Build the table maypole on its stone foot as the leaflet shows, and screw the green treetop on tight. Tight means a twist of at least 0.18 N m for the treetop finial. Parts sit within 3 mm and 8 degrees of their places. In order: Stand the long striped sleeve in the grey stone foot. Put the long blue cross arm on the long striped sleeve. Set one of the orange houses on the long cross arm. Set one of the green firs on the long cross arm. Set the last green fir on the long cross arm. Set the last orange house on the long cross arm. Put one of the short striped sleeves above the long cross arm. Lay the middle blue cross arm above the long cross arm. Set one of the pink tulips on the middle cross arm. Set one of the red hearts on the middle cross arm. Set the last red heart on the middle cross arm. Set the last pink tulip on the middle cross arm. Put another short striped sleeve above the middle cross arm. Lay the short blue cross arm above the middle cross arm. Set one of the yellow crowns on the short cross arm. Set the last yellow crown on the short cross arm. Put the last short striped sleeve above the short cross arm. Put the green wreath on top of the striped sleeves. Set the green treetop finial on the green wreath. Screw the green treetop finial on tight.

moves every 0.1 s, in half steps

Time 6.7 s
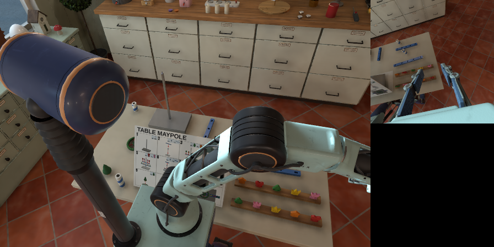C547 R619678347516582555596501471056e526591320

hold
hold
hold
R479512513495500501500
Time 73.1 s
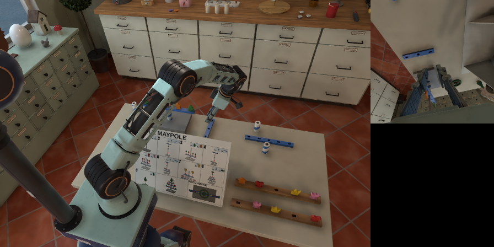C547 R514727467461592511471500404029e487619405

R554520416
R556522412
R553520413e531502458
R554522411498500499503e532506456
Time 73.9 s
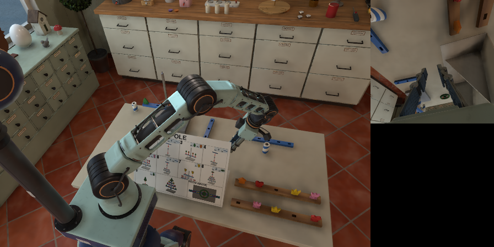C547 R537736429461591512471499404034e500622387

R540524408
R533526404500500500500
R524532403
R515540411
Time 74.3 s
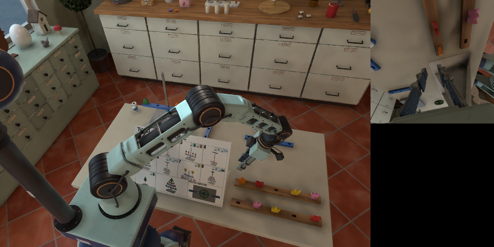C547 R544742408461591512471500404034e505624378

R507554441
R504562473
R501558491
R501546498
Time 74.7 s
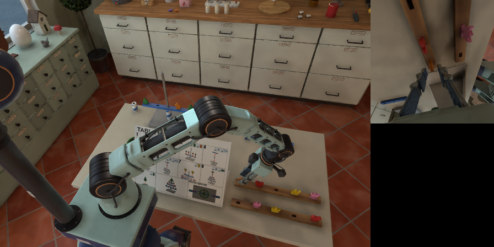C547 R545754400460591512471500404034e510631375

R500526500
hold
hold
hold
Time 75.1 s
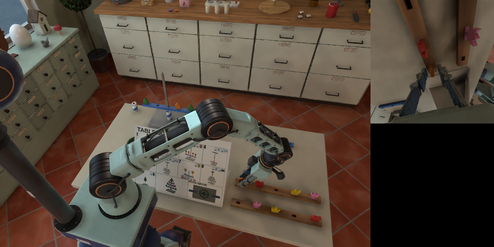C547 R545758400460591512471500404034e511633375

R500500500500502500466
hold
R500500500500500500500
hold
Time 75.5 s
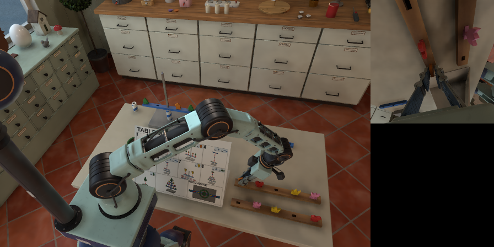C547 R545758400461591512470500405016e510633375

hold
hold
R500496500
R500478500
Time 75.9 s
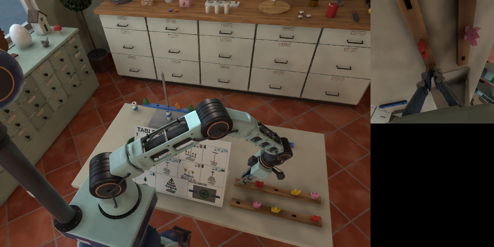C547 R545757400461591512470500405007e510633375

R500458504500498500500
R500452521500486500500
R499460541501472503500
R494470554499464502500
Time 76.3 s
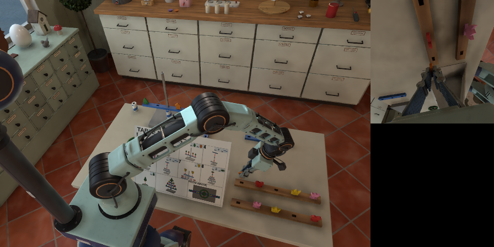C547 R545748404459591508480500402007e508629378

R487478555499462502500
R478482554500462500500
R471484553500462500500
R464484550500462500500
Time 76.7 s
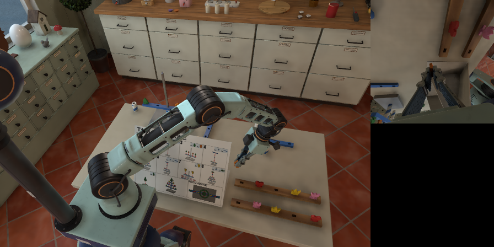C547 R541744416458591496509500400007e505630387

R458484545500462500500
R452486542500462500500
R449484540500462500500
R446486538500462500500
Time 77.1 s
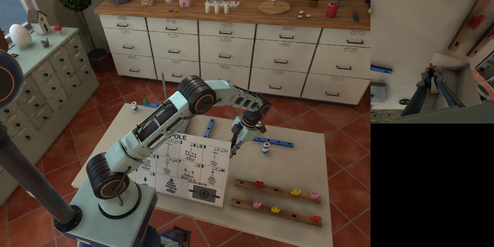C547 R531741425462591484538500407007e499626395

R444486537500462500500
R444486537500462500500
R443484534500462500500e467476520
R441484533500462500500
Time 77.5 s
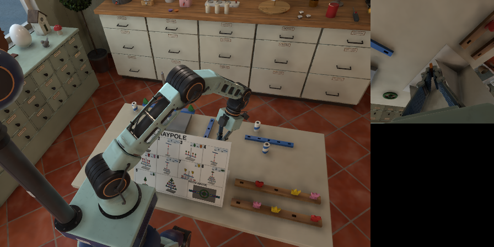C547 R518738433468591474563500422007e491620401

R441486533502462501500
R440486535502462501500
R441484533500462500500
R440486532500462500500
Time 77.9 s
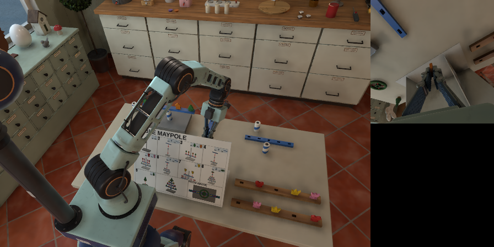C547 R507735439476591468580500440007e483615406

R440486532500462500500
R438486531500462500500
R440486532500462500500
R440486532500462500500
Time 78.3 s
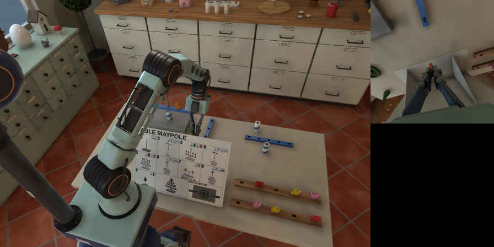C547 R492731447488592462595500469007e474612410

R439486534500462500500
R438486531500462500500
R440486532502462501500
R439486534502462501500
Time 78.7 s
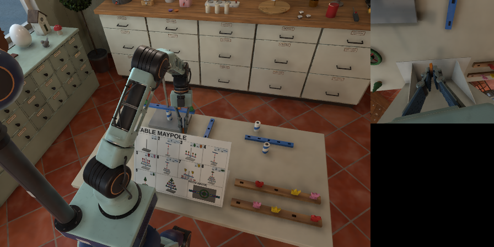C547 R479728454499592460600500498007e465609414

R440486535500462500500
R440488535500462500500e470500515
R441488537500462500500
R445488539500462500500
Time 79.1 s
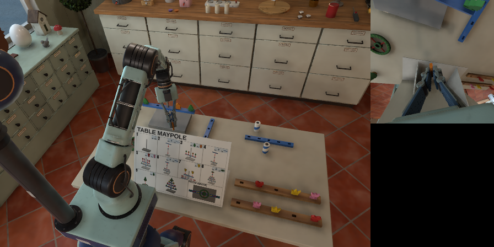C547 R466725462510592462596500527007e458609417

R445488542500462500500
R448488546500460500500
R450490550500462500500
R453490556500462500500
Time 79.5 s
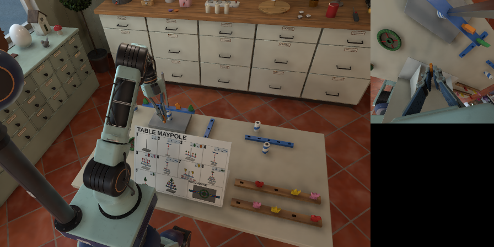C547 R455723472521592466584501554007e450611422

R460492560500462500500
R466492566500460500500
R471492569500462500500
R478492573501462498500
